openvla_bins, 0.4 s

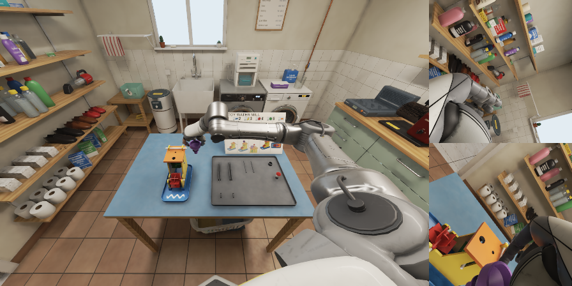R -98 7 703, -1 48 88, -100 0 -1, 34, tips 13 16 134, 16 82 135, 7 49 68, -11 46 60. L -513 -30 202, 34 -73 60, 89 5 -45, 104, tips 9 10 133, 25 -112 135, 6 -113 135, -11 -113 131. Base. Head -26 41. Camera 1579, 0 -76 -65

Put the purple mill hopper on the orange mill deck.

55 130 125 128 128 128 45 128 128 128 128 128 128 128 128 128 128 128 128 128 128 128 128 128 128 255 128 128 128 128 128 128 128 128 128 128 128 128 128 128 128 128 128
